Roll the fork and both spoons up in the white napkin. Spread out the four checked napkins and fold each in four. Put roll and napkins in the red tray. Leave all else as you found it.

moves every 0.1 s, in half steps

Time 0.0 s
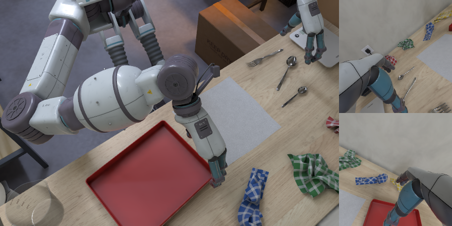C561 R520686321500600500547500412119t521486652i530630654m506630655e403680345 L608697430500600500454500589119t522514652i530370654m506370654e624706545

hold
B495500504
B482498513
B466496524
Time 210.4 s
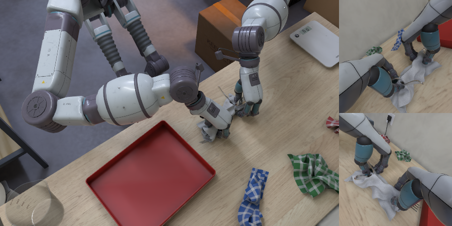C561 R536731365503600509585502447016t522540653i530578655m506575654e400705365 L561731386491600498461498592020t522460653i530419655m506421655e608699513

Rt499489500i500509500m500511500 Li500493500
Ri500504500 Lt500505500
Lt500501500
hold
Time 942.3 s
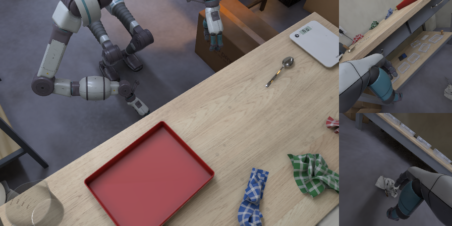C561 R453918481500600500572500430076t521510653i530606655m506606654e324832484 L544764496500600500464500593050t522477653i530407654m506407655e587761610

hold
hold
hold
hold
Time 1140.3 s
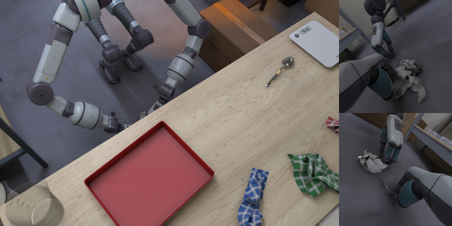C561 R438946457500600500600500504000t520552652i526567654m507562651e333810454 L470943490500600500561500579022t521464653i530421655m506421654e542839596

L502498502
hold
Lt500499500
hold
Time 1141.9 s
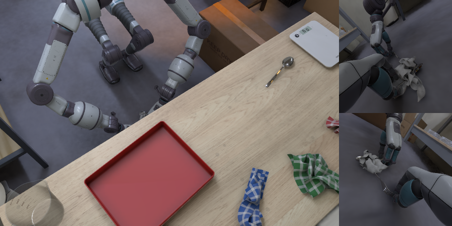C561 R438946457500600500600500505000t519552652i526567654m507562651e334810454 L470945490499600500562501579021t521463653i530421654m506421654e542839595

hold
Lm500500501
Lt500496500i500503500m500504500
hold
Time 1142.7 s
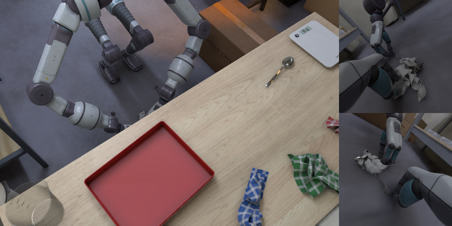C561 R438946457500600500600500505000t519552652i526567654m507562651e334810454 L470945490499600500562501579016t522464654i530427655m506428655e542839595

Li500507500m500506500
Lm500506500
Rt503527488 Li500507500m500506500
Li500508499m500501500
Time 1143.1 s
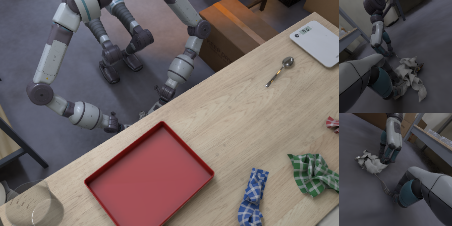C561 R438946457500600500600500505000t519552652i526567654m507562651e333810454 L470945490499600499562501579011t522464654i530433656m506434655e542839595

Lt500496499m500501499
Lt501485497i500510496m500505498
Lt502473492i499516493m501509496
Lt504465487i499520490m501512495
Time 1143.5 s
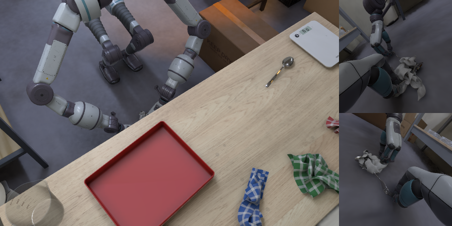C561 R438946457500600500600500505000t519552652i526567654m507562651e334810454 L470945490500600500562500579000t522457653i529440654m506440652e542839596

Lt503467487
Li499520490m500506497
Lt504468487m500506497
Li499521490
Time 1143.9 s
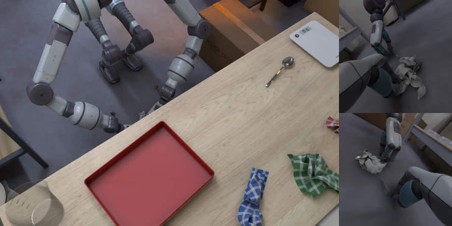C561 R437946457500600500600500504000t519552652i526567654m507562651e333810454 L470945490500600500561500579000t522456653i530440654m506443651e542839596

Lt503467487
hold
L498508502500502500500
Lt503467486i498522490m501506498
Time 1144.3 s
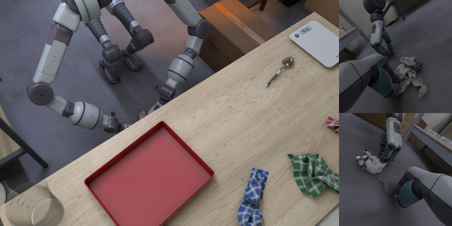C561 R437946457500600500600500504000t519552652i526567654m507562651e333810454 L471945490500600500562500579000t522456653i530440654m506444651e542839596

hold
hold
hold
Lt503465486
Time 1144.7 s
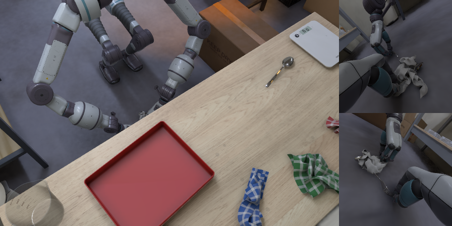C561 R437946457500600500600500504000t519552652i526567654m507562651e333810454 L470945490500600500562500579000t522456653i529441654m507444652e542839595

hold
hold
hold
hold
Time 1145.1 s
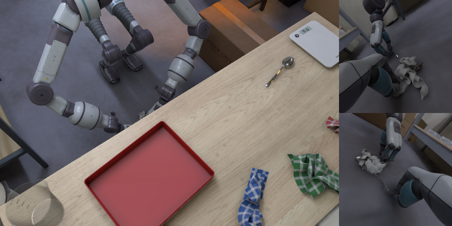C561 R437946457500600500600500504000t519552652i526567654m507562651e333810454 L470945490500600500562500579000t522456653i529441654m507444652e542839595

hold
hold
hold
hold
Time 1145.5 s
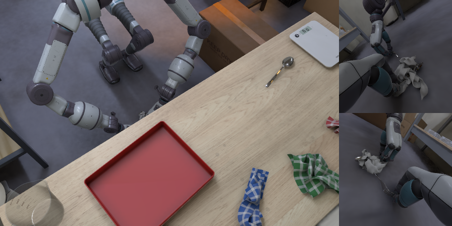C561 R437946457500600500600500504000t519552652i526567654m507562651e333810454 L470945490500600500562500579000t522456653i529441654m507444652e542839595

R502500502t502514495i502487495m500499499
R502498502t500501500i500499500m500499500
R500496500t500499500i500501500m500501500
R502494500502502500500
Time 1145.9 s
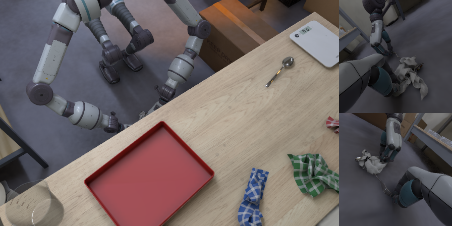C561 R437945457500600500600500504000t519549653i526568654m507562651e333810454 L470945490500600500562500579000t522456653i529441654m507444652e542839595

R500494500t500500499i500501499m500502500
R500494500m500502500 Lt503467487i499519491
Rt500497499i499505500m500505500 Lt502471489i499516492m500504497
Rt501490500i501509501m500511502 Lt502476491i499513494m500503498
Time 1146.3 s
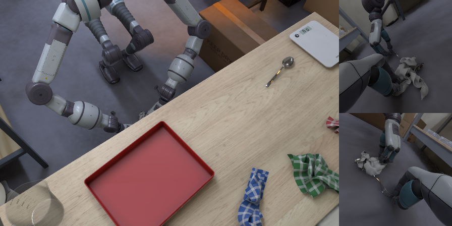C561 R437944457500600500600500504000t519548652i526570653m507565651e333809454 L470945490500600500562500579000t522456654i530441654m507444652e542839595

Rt502489500m500511503 Lt501478492i498513495m500502499
Rt502491501i503504501
Rt501498501m499504502 Lt502476492i501515494m500504498
Ri502500500 Lt501481494i501511496m500503499
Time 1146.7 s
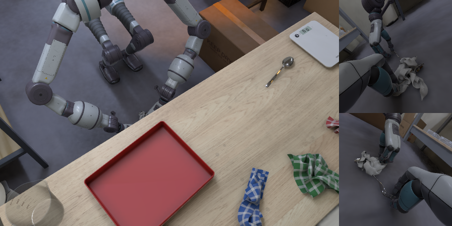C561 R437944457500600500600500504019t521537653i529577655m506576654e333809454 L470945490500600500562500579000t521456654i526441653m507443652e542839595

Rt500502500 Lt501485496i502507498m500501500
R499500506500504500500i501500500 Lt501490497i503504499m500499501
R497500514500508500500 Lt500492498i502503499
R494500522500512500500
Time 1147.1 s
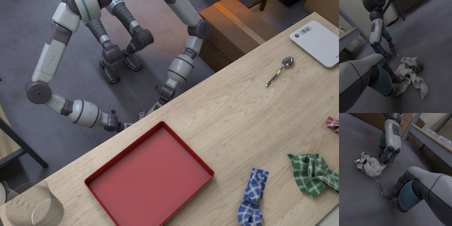C561 R437944459500600501600500501018t521538653i530577655m506577655e330811457 L470945490500600500562500579000t522456654i529439654m506442653e542839595

R494498522500516500500 Lt500491497i500505498
R496498524500520500500 Lt500490497i500506498
R498500524498526500500 Lt500489497i499507498
R498502522498528500500 Lt500488496i499508497m500501499
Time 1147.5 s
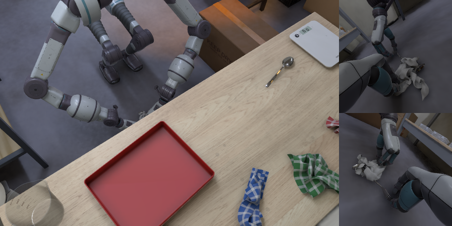C561 R437943464500600501599501484018t521538653i530577655m506577655e322819471 L470945490500600500562500579000t522456654i530439654m506442654e542839595

R498502520498526500500
R499502512498518500500 Lt501487496i500509497m500502499
Lt501486496
Lt501485495i500509496m500503499
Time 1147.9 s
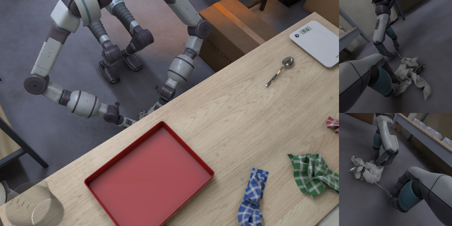C561 R436944466500600500597500474018t521538653i530577655m506577655e317826482 L470945490500600500562500579000t522456653i530440654m506442653e542839595

R502500500
Lt500488497i499506498m500501500
Lt500492498i499502499m500499500
hold
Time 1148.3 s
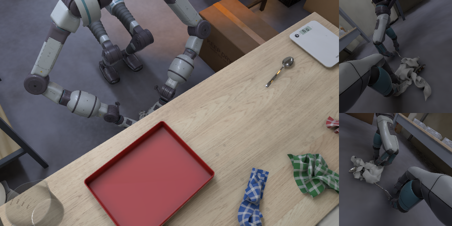C561 R437944466500600500597500474019t521538653i530577655m506577655e317826482 L470945490500600500562500579000t522457654i530441654m506442653e542839595

Ri500497500m500497500
Ri500495500m500495500
Ri500495500m500494500
Ri500494500m500494500
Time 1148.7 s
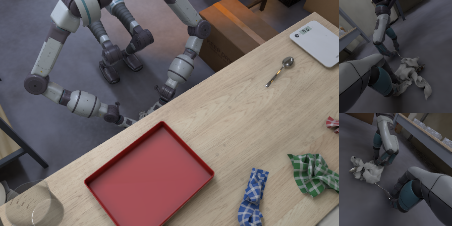C561 R437944466500600500597500474014t521538653i530572655m506571655e317826482 L470945490500600500562500579000t522457654i530441654m506442653e542839595

Ri500494500m500494500
Ri500494500m500494500
Rt501503499i500498499m500499499
Rt501513497i500493497m501497498
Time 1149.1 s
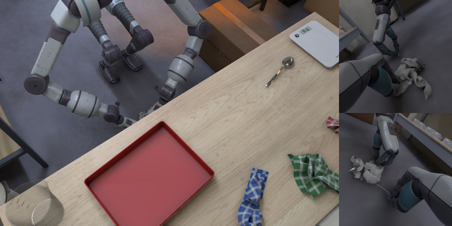C561 R437944466500600500597500474007t521539653i530566654m506566654e317826482 L470945490500600500562500579000t522457654i530441654m506442653e542839595

Rt503524493i499487494m501493496
Rt504530489i499483492m501491495
Rt504530488i499484492m500489494
hold
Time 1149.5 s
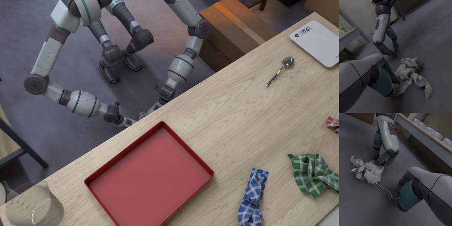C561 R437944466500600500597500474000t520544652i526562652m505566654e317826482 L470945490500600500562500579000t522457654i530441654m506442653e542839595

Rt505529488
hold
hold
hold
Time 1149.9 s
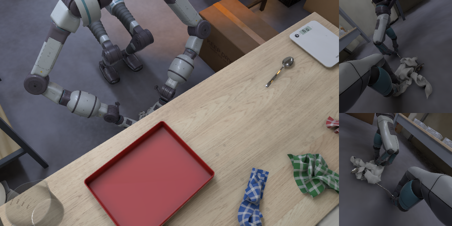C561 R436944466500600500597500474000t519544652i526562652m505566654e317826482 L470945490500600500562500579000t522457654i530441654m506442653e542839595

hold
hold
hold
hold
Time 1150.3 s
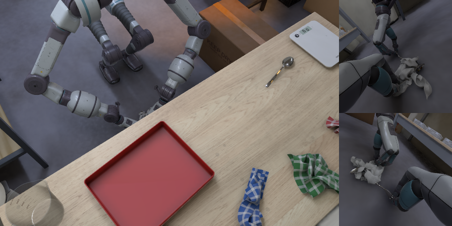C561 R437944466500600500597500474000t519544652i526562652m505566654e317826482 L470945490500600500562500579000t522457654i530441654m506442653e542839595

hold
hold
hold
hold
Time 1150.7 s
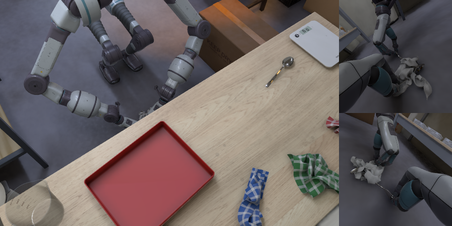C561 R437944466500600500597500474000t519544652i526562652m505566654e317826482 L470945490500600500562500579000t522457654i530441654m506442653e542839595

hold
hold
hold
hold
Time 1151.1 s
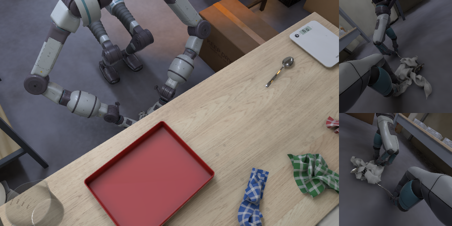C561 R437944466500600500597500474000t519544652i526562652m505566654e317826482 L470945490500600500562500579000t522457654i530441654m506442653e542839595

hold
hold
hold
hold
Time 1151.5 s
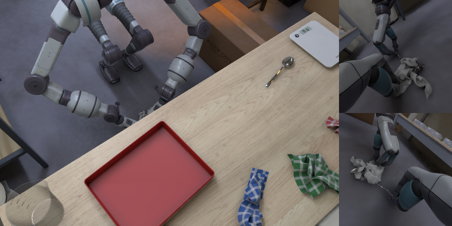C561 R437944466500600500597500474000t519544652i526562652m505566654e317826482 L470945490500600500562500579000t522457654i530441654m506441653e542839595

hold
hold
hold
hold
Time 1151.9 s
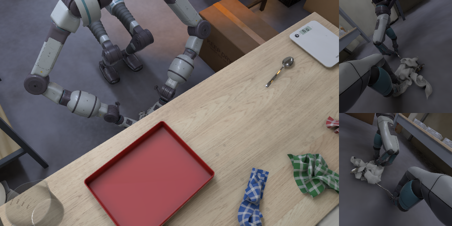C561 R437944466500600500597500474000t519544652i526562652m505566654e317826482 L470945490500600500562500579000t522457654i530441654m506442653e542839595

hold
hold
hold
Rt505528488i503483492
